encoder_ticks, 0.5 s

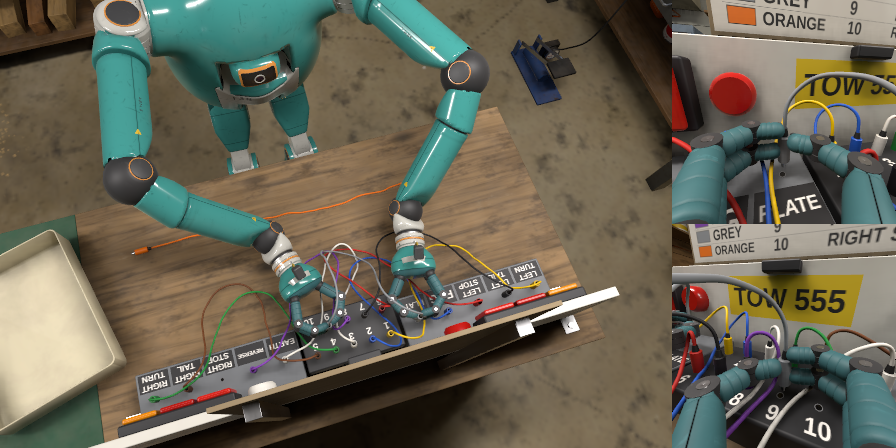R joints 110 35 -115 84 -20 -62 -138, 728 -5 76, 95 30 0, 30 -95 10, 4, tips 0 -11 128, 12 10 129, -12 11 130. L joints 105 54 -113 85 -32 -53 -128, 764 169 88, 97 -22 2, -22 -97 -4, 3, tips 0 11 129, 12 -8 130, -12 -10 131. Torso joints 418. Base. Camera 884 -59 1110, -33 12 -94, 30 95 1
3300,2450,735,3008,1825,1348,481,4,0,-11,128,12,10,129,-12,11,130,3242,2657,760,3012,1679,1444,595,3,0,11,129,12,-8,130,-12,-10,131,418,0,0,2048

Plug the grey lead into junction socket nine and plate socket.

3301,2425,744,3014,1846,1325,460,0,0,6,116,12,-3,121,-12,-5,120,3236,2652,762,3001,1675,1445,601,0,0,-7,115,12,7,120,-12,7,120,418,0,0,2048
